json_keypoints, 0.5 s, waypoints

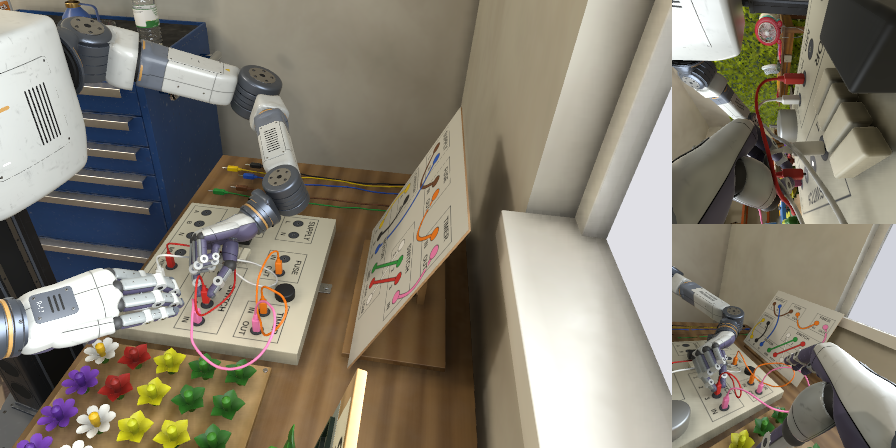R 463 -207 187, 4 56 -82, 67 60 44, 96, tips 15 -12 123, 21 106 124, 4 106 125, -13 107 122, -28 104 102. L 445 -29 58, 14 -78 -61, 92 33 -21, 0, tips 11 -36 123, 16 -56 126, 7 -45 63, -10 -43 56, -22 -41 51. Base. Camera 850 -546 661, -26 76 -60, 94 34 2
{"right": {"points": [457.4, -274.8, 286.3, 423.8, -241.8, 161.6, 501.3, -172.5, 213.0], "thumb": [14.9, -12.1, 123.1], "index": [21.1, 105.7, 124.2], "middle": [4.0, 106.4, 125.3], "ring": [-12.5, 106.7, 121.6], "little": [-28.1, 104.4, 102.2]}, "left": {"points": [427.9, 64.4, 131.0, 454.0, -25.8, 55.5, 435.6, -32.4, 59.8], "thumb": [11.0, -36.0, 123.3], "index": [16.4, -55.6, 125.5], "middle": [6.8, -44.9, 63.0], "ring": [-9.7, -42.5, 56.3], "little": [-21.8, -41.4, 51.1]}, "base": [0.0, 0.0, 0.000]}

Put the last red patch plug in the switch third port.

{"right": {"points": [458.3, -274.8, 286.4, 424.6, -241.9, 161.7, 502.1, -172.5, 213.0], "thumb": [14.9, -12.0, 123.1], "index": [21.1, 105.6, 124.2], "ring": [-12.6, 106.7, 121.6]}, "left": {"points": [430.8, 56.7, 153.4, 456.7, -27.3, 71.1, 437.7, -34.3, 74.8], "thumb": [15.7, -36.8, 124.1], "index": [16.0, -56.9, 124.8], "middle": [5.8, -43.4, 73.7], "ring": [-9.7, -40.7, 64.0], "little": [-20.9, -39.3, 58.0]}, "base": [0.0, -0.1, 0.000]}
